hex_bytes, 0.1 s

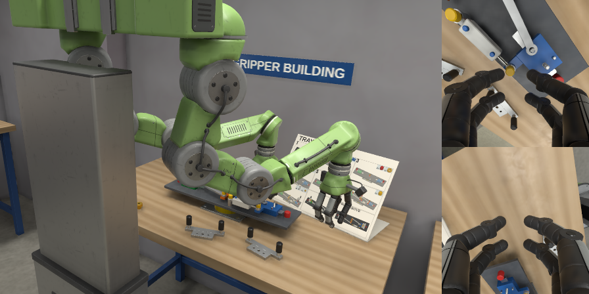R 346 522 929, 0 100 1, -81 0 -59, 23, tips 19 -19 147, 18 19 147, -18 19 147, -18 -19 146. L 169 547 1132, 1 100 1, 98 -1 22, 28, tips 19 22 146, 18 -22 147, -18 -22 146, -18 22 146. Base. Camera 1534, 1 32 95, 100 -4 0

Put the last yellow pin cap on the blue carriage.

7F07D88127F7803800D1280080080080080080080080080080080080081E81D81580A7F6800C688008008008008008008008008008008008008908017FF
